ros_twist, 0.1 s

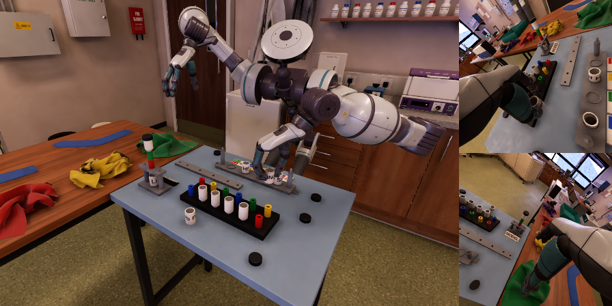R 658 -218 1151, 0 0 -100, 100 0 0, 119, tips 21 -14 152, 30 130 154, 6 130 155. L 764 257 973, 1 0 -100, -71 70 -1, 21, tips 22 -37 153, 34 -79 154, 9 -78 155. Camera 1387 544 1374, -73 -52 -45, -59 81 1

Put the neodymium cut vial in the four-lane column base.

right_twist: {linear: {x: 0.000, y: 0.000, z: 0.000}, angular: {x: 0.00, y: 0.00, z: 0.00}}
right_gripper: {position: 0.119}
right_thumb: {thumb_x: 0.000, thumb_y: 0.000, thumb_z: 0.000}
right_index: {index_x: 0.000, index_y: 0.000, index_z: 0.000}
right_middle: {middle_x: 0.000, middle_y: 0.000, middle_z: 0.000}
left_twist: {linear: {x: -0.178, y: -0.143, z: -0.007}, angular: {x: 0.00, y: 0.00, z: 0.00}}
left_gripper: {position: 0.006}
left_thumb: {thumb_x: 0.000, thumb_y: 0.000, thumb_z: 0.000}
left_index: {index_x: 0.000, index_y: 0.000, index_z: 0.000}
left_middle: {middle_x: 0.000, middle_y: 0.000, middle_z: 0.000}
